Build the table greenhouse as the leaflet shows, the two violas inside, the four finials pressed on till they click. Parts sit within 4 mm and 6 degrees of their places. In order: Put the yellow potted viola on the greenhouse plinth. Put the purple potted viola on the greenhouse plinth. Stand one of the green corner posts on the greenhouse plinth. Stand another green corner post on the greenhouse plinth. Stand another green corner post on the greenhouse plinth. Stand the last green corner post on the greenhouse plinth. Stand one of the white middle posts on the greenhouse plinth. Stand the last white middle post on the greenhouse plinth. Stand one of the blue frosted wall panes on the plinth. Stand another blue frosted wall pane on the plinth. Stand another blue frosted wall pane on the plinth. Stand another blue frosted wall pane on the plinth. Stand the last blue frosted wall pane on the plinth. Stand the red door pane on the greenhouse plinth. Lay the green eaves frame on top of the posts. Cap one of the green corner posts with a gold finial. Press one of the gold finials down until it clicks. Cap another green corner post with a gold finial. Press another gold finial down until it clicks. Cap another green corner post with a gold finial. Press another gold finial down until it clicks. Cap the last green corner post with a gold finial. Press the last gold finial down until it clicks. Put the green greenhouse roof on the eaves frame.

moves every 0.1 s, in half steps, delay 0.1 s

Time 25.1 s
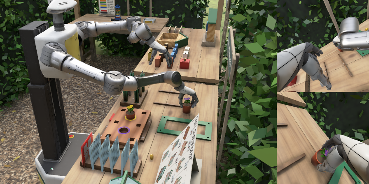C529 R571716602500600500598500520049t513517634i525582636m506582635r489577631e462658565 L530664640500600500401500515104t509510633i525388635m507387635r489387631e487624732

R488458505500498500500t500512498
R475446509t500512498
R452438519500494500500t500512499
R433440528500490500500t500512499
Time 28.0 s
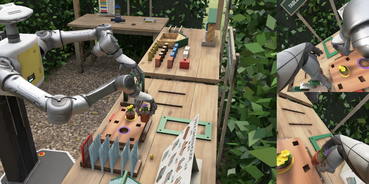C529 R501699550500600500596500529048t513517634i525581636m506581635r489575631e404654487 L479664580500600501401500515104t509510633i525388635m507387635r489387631e435624670

Rt500512498 B482470500
Rt500512498 B487480500
Rt500512499m500497500 B493490500
Rt499512499
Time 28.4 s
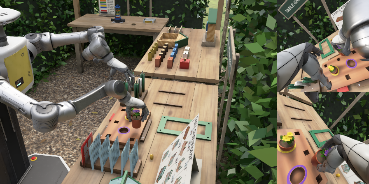C529 R492699540500600500596500529048t513516634i525581636m506581635r489575631e397654479 L471664570500600501401500515104t509510633i525388635m507387635r489387631e428624662

Rt499512499
Rt499512498
Rt499512498
Rt499512498
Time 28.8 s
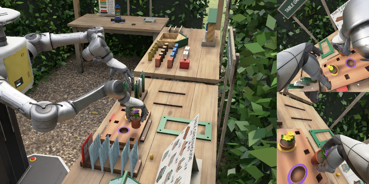C529 R493699541500600500596500529048t513516634i525581636m506581636r489575631e397654479 L471665571500600500401500515104t509510633i525388635m507387635r489387631e428624662

Rt499512498
Rt499512498
Rt499512499
Rt499512499
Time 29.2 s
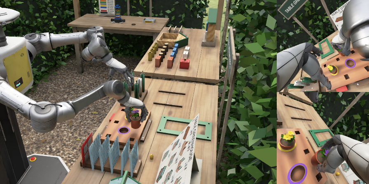C529 R492699540500600500596500529048t513517634i525582636m506581636r489575631e397654479 L471664570500600500401500515104t509510633i525388635m507387635r489387631e428624662

Rt499512499
R496496501t499512498i500492498
R489492502t499512498
R477490504500498500500t498512498
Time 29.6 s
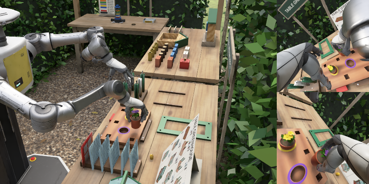C529 R492699541500600500596500529048t513517634i525581636m506581636r489575631e397653479 L471664570500600500401500515104t509510633i525388635m507387635r489387631e428624662

R457498509500494500500t498512499i499492499
R438508515500492500500t498512499
R431522516500490500500t498512499
R437526517501492501500t498512498
